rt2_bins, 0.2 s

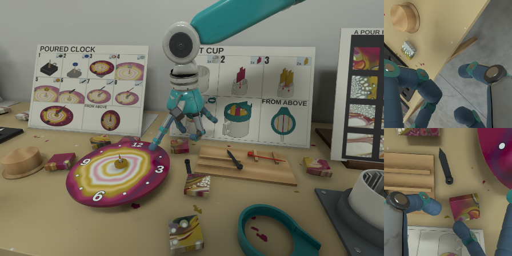R 497 -266 924, 5 -9 -99, 100 7 5, 24, tips 0 -19 111, 96 0 109, 0 18 111, -92 0 112. L 481 203 1006, 50 -9 -86, -74 -57 -36, 32, tips 0 26 122, 19 0 91, 0 -20 123, -19 0 91. Base. Head -34 27. Camera 153 -51 1152, 74 -49 -45, -55 -83 0

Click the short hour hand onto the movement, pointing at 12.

0 126 130 127 130 141 181 214 128 131 129 128 128 127 128 128 129 128 128 128 128 128 128 128 128 128 190 128 128 128 128 128 128 128 128 128 128 128 128 128 128 128 128 128
